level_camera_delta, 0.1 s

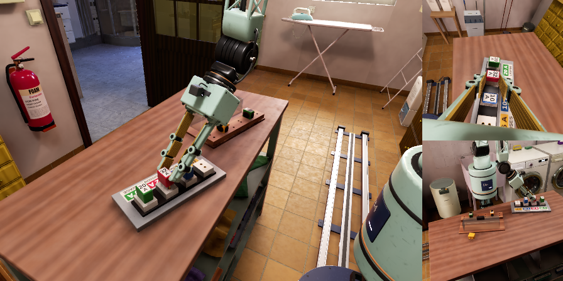R -89 428 504, -47 76 -44, -68 0 73, 39. Base. Camera 1365, 2 56 83, 100 -3 0

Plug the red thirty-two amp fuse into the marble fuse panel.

R500506500500500500494 B500500500
